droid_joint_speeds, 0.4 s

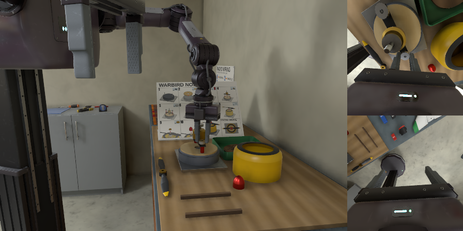R joints -22 135 25 119 -64 33 145, 421 -292 370, 0 0 -100, 0 -100 0, 110. L joints 95 43 -125 102 -58 -3 -129, 445 219 115, 0 0 -100, 99 -10 0, 23. Torso joints 902. Base. Camera 592 -578 374, -29 93 -21, 95 30 -1

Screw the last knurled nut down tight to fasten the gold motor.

[0.01, 0.00, 0.00, 0.01, 0.00, 0.00, 0.00, 0.00, 0.12, -0.05, -0.17, 0.03, 0.11, 0.05, -1.21, 0.65, 0.000, 0.000, 0.000, 0.000]
